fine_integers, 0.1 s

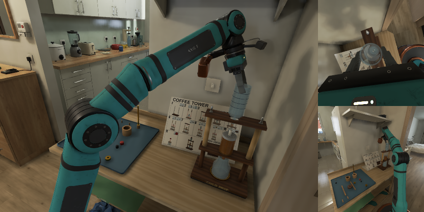R 388 -653 469, -21 -36 -91, -87 50 0, 57. Base. Camera -217 -338 676, 90 -1 -44, 1 -100 4
38778,-65307,46927,13774,-23798,2982,5728,0,0,0

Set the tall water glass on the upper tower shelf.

38737,-65273,46384,13773,-23798,2997,4736,-5,13,0
